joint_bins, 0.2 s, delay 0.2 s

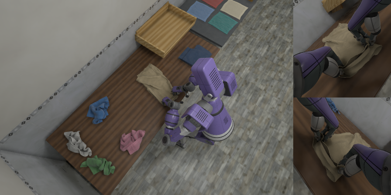R joints 79 44 -93 139 14 -81 76, 348 -47 27, 0 1 -100, 93 36 0, 2, tips 14 37 124, 22 52 126, 3 55 126, -13 49 122. L joints 36 40 -47 140 10 -84 43, 352 82 27, 1 0 -100, -94 33 -1, 0, tips 9 -46 122, 18 -58 126, 3 -62 126, -12 -52 122. Torso joints 422. Base. Camera 126 714 1583, 24 -33 -91, -78 -63 2

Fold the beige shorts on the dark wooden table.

128 128 128 128 128 128 128 120 127 103 132 128 148 129 128 145 129 128 141 127 128 128 128 128 128 128 128 108 128 152 132 129 112 129 128 118 129 128 115 127 128 128 128 128
